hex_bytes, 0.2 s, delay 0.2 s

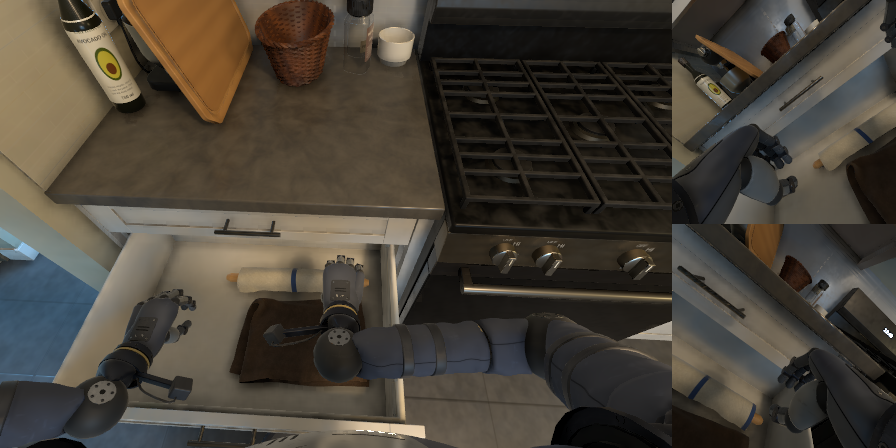R -2 612 283, 2 92 40, 4 -40 91, 32, tips 15 23 125, 21 70 125, 4 70 125, -13 71 122, -28 73 109. L -302 622 218, 2 92 40, -4 40 -92, 18, tips 16 -29 125, 21 -61 126, 4 -62 126, -13 -62 122, -27 -64 110. Base. Camera 1396, 0 81 58, 100 0 0

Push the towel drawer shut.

7AF87275275380C807AC78008008008008008008008008008008008008008008007599DE6F0899801808F9C8077DB80080082E80180082880080082E800800838805800800800
